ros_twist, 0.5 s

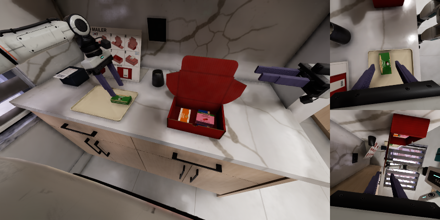R 563 -199 1155, -1 100 0, -100 -1 0, 39. L 514 382 1008, 3 -21 -98, -99 -11 -1, 76. Base. Head 16 48. Camera 146 22 1347, 65 19 -74, 28 -96 0

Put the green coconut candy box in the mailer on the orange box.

right_twist: {linear: {x: 0.000, y: 0.000, z: 0.000}, angular: {x: 0.00, y: 0.00, z: 0.00}}
right_gripper: {position: 0.039}
left_twist: {linear: {x: 0.001, y: 0.010, z: -0.115}, angular: {x: 0.00, y: 0.00, z: -0.10}}
left_gripper: {position: 0.076}
cmd_vel: {linear: {x: 0.000, y: 0.000}, angular: {z: 0.000}}
head: {pan: 0.00, tilt: 0.00}
